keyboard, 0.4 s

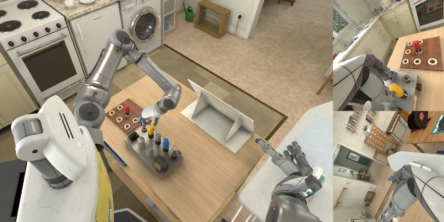R 305 512 317, -17 10 98, 89 44 10, 104, tips 9 -10 133, 25 112 135, 7 113 135, -11 113 131. L -79 953 715, 1 100 0, 100 -1 -1, 36, tips 14 -24 134, 26 -77 136, 7 -77 135, -11 -44 71. Camera 1116, 1 76 64, 100 -1 0

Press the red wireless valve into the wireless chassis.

R> s1 L> a35 r5 w42 e15 x1
